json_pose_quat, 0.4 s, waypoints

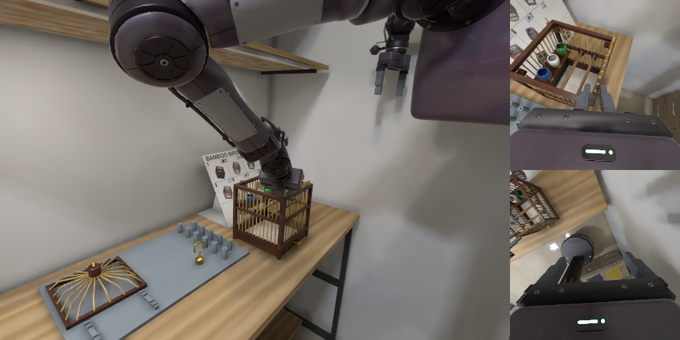R 439 -313 528, 0 0 -100, 0 -100 0, 110. L 448 95 225, 46 -59 -66, -79 -61 0, 18. Base. Camera -112 544 487, 83 -50 -27, -51 -86 4
{"right": {"position": [0.439, -0.313, 0.528], "rotation": [0.001, -1.000, 0.000, 0.001], "gripper": 0.110}, "left": {"position": [0.448, 0.095, 0.225], "rotation": [0.180, 0.817, -0.404, 0.370], "gripper": 0.018}, "base": [0.000, 0.000, 0.000]}

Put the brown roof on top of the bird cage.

{"right": {"position": [0.439, -0.312, 0.528], "rotation": [0.001, -1.000, 0.000, 0.000]}, "left": {"position": [0.425, 0.097, 0.250], "rotation": [0.179, 0.821, -0.397, 0.369]}}
